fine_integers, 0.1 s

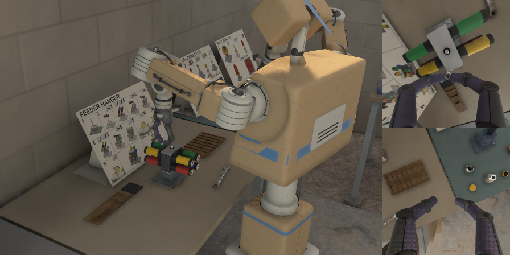R 388 -367 243, 34 -6 -94, -17 -99 0, 34, tips 0 -26 146, 0 25 146. L 423 157 155, 1 0 -100, -99 15 0, 8, tips 0 14 129, 0 -10 130. Base. Camera -615 1138 894, 61 -67 -43, -72 -69 4
38759,-36689,24299,30550,-2569,5380,3412,0,-2558,14589,0,2514,14611,42258,15721,15469,-20449,23770,-18,762,0,1399,12949,0,-1023,12975,0,0,0

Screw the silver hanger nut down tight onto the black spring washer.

38742,-36750,24254,30548,-2564,5393,3377,0,-2526,14594,0,2461,14604,41566,12235,14911,-20611,23665,1,0,0,1183,12843,0,-745,12783,4,-8,-4
